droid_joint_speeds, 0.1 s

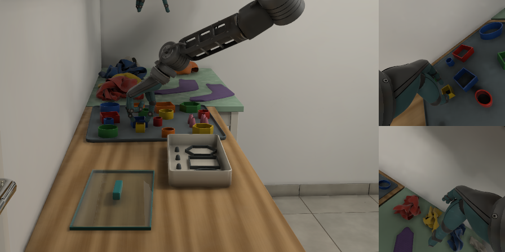R joints 47 86 -62 137 -135 61 -118, 432 -299 349, 1 1 -100, 100 0 1, 96, tips 15 -12 123, 21 106 124, 4 106 125, -13 107 122. L joints 17 52 -54 90 17 -36 52, 494 317 48, 0 0 -100, -100 5 0, 17, tips 16 -24 124, 16 -69 125, 7 -43 74, -10 -40 66. Torso joints 545. Base. Camera 508 1805 447, -11 -96 -27, -99 11 2

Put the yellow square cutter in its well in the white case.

[0.00, -0.02, 0.00, -0.01, 0.00, 0.01, 0.00, 0.00, 0.000, 0.000, 0.000, 0.000, 0.000, 0.000, 0.000, 0.000, 0.000, 0.000, 0.000, 0.000, -0.01, -0.10, -0.01, -0.17, -0.05, 0.09, -0.02, 0.75, 0.000, 0.000, 0.000, 0.000, 0.000, 0.000, 0.000, 0.000, 0.000, 0.000, 0.000, 0.000, 0.000, 0.000, 0.000, 0.00]
